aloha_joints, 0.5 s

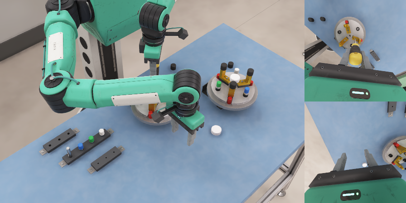R joints 91 35 -77 77 -92 103 -48, 695 -241 223, 0 0 -100, -100 0 0, 56. L joints 141 -10 -122 90 -31 64 110, 460 -150 272, 0 1 -100, 66 -75 -1, 32. Torso joints 623. Base. Camera 1135 -741 1116, -50 43 -75, 66 75 0
[2.464, -0.177, -2.128, 1.564, -0.543, 1.118, 1.927, 0.29, 1.596, 0.613, -1.343, 1.344, -1.610, 1.806, -0.841, 0.51, 0.623, 0.000, 0.000, 0.000]

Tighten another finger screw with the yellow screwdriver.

[2.486, -0.190, -2.154, 1.564, -0.502, 1.106, 2.054, 0.00, 1.596, 0.613, -1.343, 1.344, -1.610, 1.806, -0.841, 0.51, 0.623, 0.000, 0.000, 0.000]
